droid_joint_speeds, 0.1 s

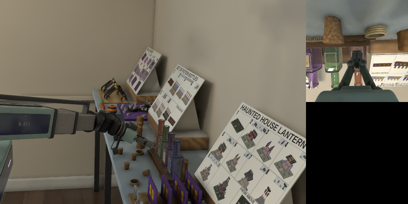R joints -50 76 101 101 -65 -48 -96, 663 492 857, 89 0 -46, 0 100 0, 0. Torso joints 633. Base. Camera 315 -989 1429, 22 94 -25, 98 -21 5

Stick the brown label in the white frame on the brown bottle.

[-0.02, -0.01, -0.008, -0.008, -0.01, -0.01, 0.03, 1.00, 0.000, 0.000, 0.000, 0.00]
